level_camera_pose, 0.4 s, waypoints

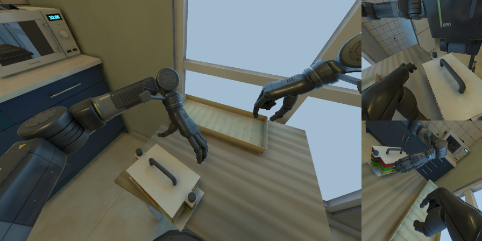R 276 279 309, 0 100 0, -95 0 31, 20, tips 15 23 124, 15 71 125, 6 43 74, -10 41 66, -22 39 59. L -7 371 240, -21 94 -28, -81 0 59, 96, tips 15 37 106, 22 -130 107, 4 -130 108, -13 -131 104, -30 -123 86. Base. Head -3 35. Camera 1272, 1 70 72, 100 -1 0
R569570327500600500405500531020t500500500i500500500m500500500r500500500l500500500 L498593310479594472419500559096t500500500i500500500m500500500r500500500l500500500 B500500500 E500500

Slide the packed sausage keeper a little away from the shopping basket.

Rt501500500l501499500 L500609307479594473419499559096l499498497 E500499
